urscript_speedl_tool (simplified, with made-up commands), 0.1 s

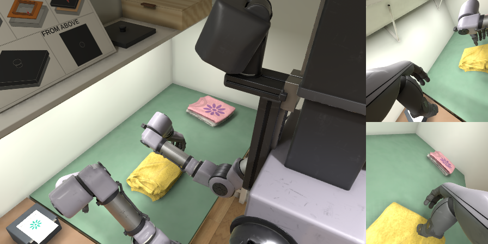R -54 877 926, -7 99 -13, 52 15 84, 48, tips 15 15 124, 23 78 125, 5 79 125, -14 79 122, -35 80 109. L -289 706 542, -7 99 16, 40 17 -90, 56, tips 15 -11 124, 24 -82 126, 5 -83 125, -14 -83 122, -36 -83 110. Base. Camera 938, 0 61 79, 100 -1 0

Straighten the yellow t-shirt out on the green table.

right: speedl(in_tool([-0.005, 0.009, 0.058, 0.00, 0.00, 0.00]), a=5)
right: rq_move(128)
right: set_thumb([0.000, 0.000, 0.000])
right: set_index([0.000, 0.000, 0.000])
right: set_middle([0.000, 0.000, 0.000])
right: set_ring([0.000, 0.000, 0.000])
right: set_little([0.000, 0.000, 0.000])
left: speedl(in_tool([0.000, 0.000, 0.000, 0.00, 0.00, 0.00]), a=5)
left: rq_move(105)
left: set_thumb([0.000, 0.000, 0.000])
left: set_index([0.000, 0.000, 0.000])
left: set_middle([0.000, 0.000, 0.000])
left: set_ring([0.000, 0.000, 0.000])
left: set_little([0.000, 0.000, 0.000])
set_base([0.000, 0.000, 0.00])
